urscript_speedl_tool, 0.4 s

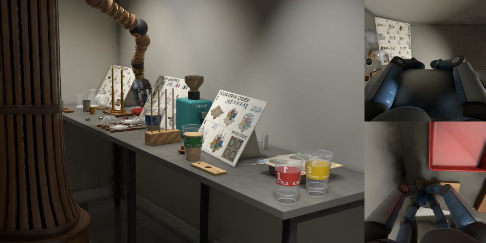R -245 564 3442, 15 98 10, -97 12 23, 13, tips 0 -16 179, 15 0 179, 0 16 179, -18 0 178. L -818 182 3288, 68 -2 73, -53 -71 47, 35, tips 0 32 175, 21 6 170, -5 -23 170, -22 -8 170. Base. Camera 604, 0 19 98, 100 -1 0

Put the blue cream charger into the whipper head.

speedl(in_tool([-0.005, -0.004, -0.028, 0.00, 0.00, 0.00]), a=5) # right
rq_move(255) # right
set_thumb([0.000, 0.000, 0.000]) # right
set_index([0.003, 0.000, 0.001]) # right
set_middle([0.000, 0.000, 0.000]) # right
set_ring([-0.002, 0.000, 0.001]) # right
speedl(in_tool([0.000, 0.000, 0.000, 0.00, 0.00, 0.00]), a=5) # left
rq_move(228) # left
set_thumb([0.000, 0.000, 0.000]) # left
set_index([0.000, 0.000, 0.000]) # left
set_middle([0.000, 0.000, 0.000]) # left
set_ring([0.000, 0.000, 0.000]) # left
set_base([0.000, 0.000, 0.000])
